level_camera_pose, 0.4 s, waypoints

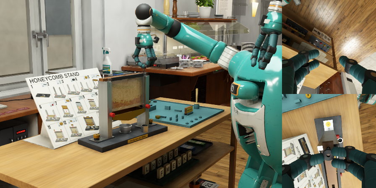R 13 190 1570, 0 100 2, 68 1 -74, 11, tips 0 -17 131, 12 12 131, -12 11 131. L 350 115 1058, -27 96 -2, -3 -3 -100, 38, tips 0 28 146, 12 -27 146, -12 -27 147. Base. Camera 480, 0 19 98, 100 0 0
R503548642500600502568501426011t500500500i500500500m500500500 L587529514473596498497497400038t500500500i500500500m500500500 B500500500

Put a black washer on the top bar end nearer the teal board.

R503551642500600502568501426000t500505498i500496498m500496498
